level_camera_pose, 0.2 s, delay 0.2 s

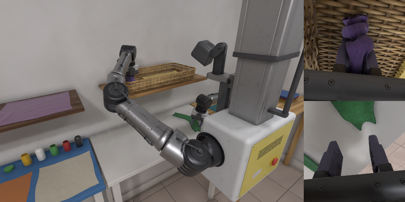R 272 593 917, -16 98 11, 90 19 -40, 46. L -147 286 934, -9 98 15, 86 0 51, 17. Base. Camera 664, -2 41 91, 100 4 0
R568648479484598511590519460046 L463571484491598515586500551017 B500500500

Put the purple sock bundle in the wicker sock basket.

L463572484491598515586500551057
